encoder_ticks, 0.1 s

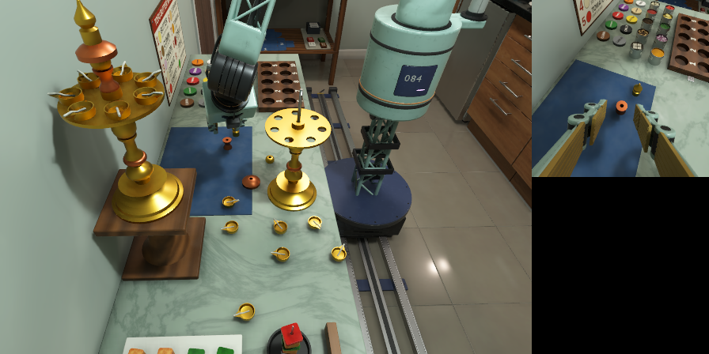R joints 48 58 96 -42 55 -29, 374 -661 139, -60 -14 -79, -23 97 0, 52. Torso joints 274. Camera 1197 -564 726, -71 2 -70, 3 100 1
2597,2707,3141,1575,2670,1723,52,274

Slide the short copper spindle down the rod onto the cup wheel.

2611,2730,3148,1561,2647,1748,52,274
